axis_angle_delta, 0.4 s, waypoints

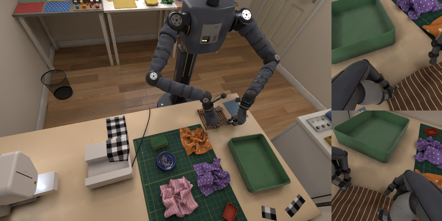R 530 -47 801, -16 39 -91, 98 -1 -18, 17, tips 15 24 124, 15 69 125, 6 43 74, -10 41 66, -21 39 59. L 542 69 767, -25 -38 -89, -97 4 25, 0, tips 15 -39 126, 17 -52 126, 7 -44 64, -10 -41 57, -22 -41 52. Base. Camera 954 -574 1677, -54 23 -81, 28 96 8

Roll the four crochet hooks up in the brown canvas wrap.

right gripper: 1.7; thumb: 0.0 0.0 0.0; index: 0.0 0.0 0.0; middle: 0.0 0.0 0.1; ring: 0.0 0.0 0.0; little: 0.0 0.0 0.0
left position: 0.2 0.0 0.0; thumb: 0.1 -1.8 -0.6; index: 0.2 1.6 -0.6; middle: 0.0 -0.1 -0.1; ring: -0.1 -0.2 -0.1; little: 0.0 -0.1 -0.1
base: 0.0 0.0 0.0
